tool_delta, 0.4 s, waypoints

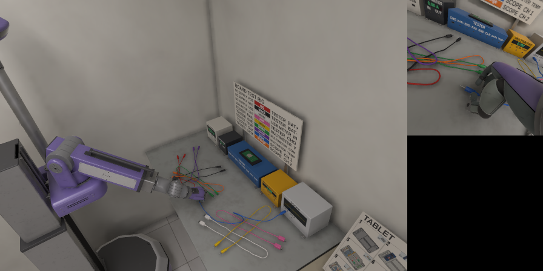R -159 1085 959, -9 96 28, 96 0 29, 6, tips 17 30 104, 18 66 105, 7 36 86, -8 31 78, -18 32 70. Base. Camera 1098, -7 57 82, 99 12 0

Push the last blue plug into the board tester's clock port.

R497500517500500499499t499500501i500500500m500500500r500500499l500501500 B500500500
